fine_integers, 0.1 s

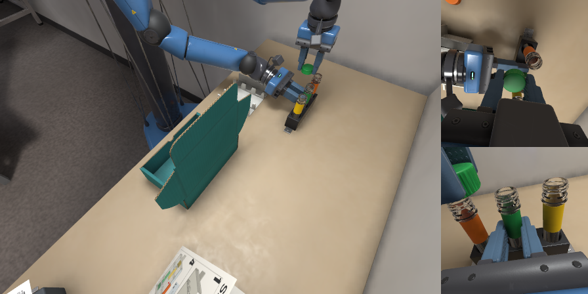R 635 20 77, 98 -1 -21, -1 -100 0, 24. L 607 51 170, 6 1 -100, 100 6 6, 34. Base. Camera 731 -566 617, -33 43 -84, 82 58 -3
63450,1977,7686,24327,-143,19706,2379,60674,5140,16957,21366,22585,730,3365,0,0,0

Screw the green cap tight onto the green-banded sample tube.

63464,1981,7653,24347,-138,19681,1002,62384,3294,17022,16572,26616,182,2403,3,18,2
